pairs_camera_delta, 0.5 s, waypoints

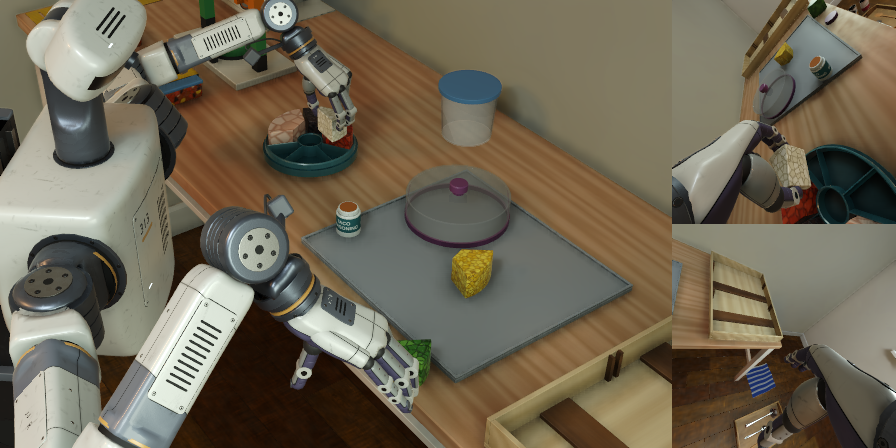R 17 173 1152, 1 81 59, 100 5 -8, 96, tips 15 -12 123, 21 106 124, 4 106 125, -13 107 122, -28 104 102. L -11 -208 2056, 15 69 70, -74 -40 55, 51, tips 15 -12 124, 24 -78 125, 7 -78 125, -10 -42 56, -22 -42 51. Base. Camera 1156, -1 -81 -59

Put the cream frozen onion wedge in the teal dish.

R: position x=+0 y=+0 z=+0 | L: position x=+1 y=+22 z=+13 rotation rx=+0.1 ry=+0.3 rz=-0.1 grip=-15 thumb thumb_x=+1 thumb_y=-24 thumb_z=-4 index index_x=-1 index_y=+12 index_z=-2 middle middle_x=+0 middle_y=+12 middle_z=-3 ring ring_x=+0 ring_y=+0 ring_z=+0 little little_x=+1 little_y=+0 little_z=+0 | base forward=+0 left=+0 turn_left=+0.0
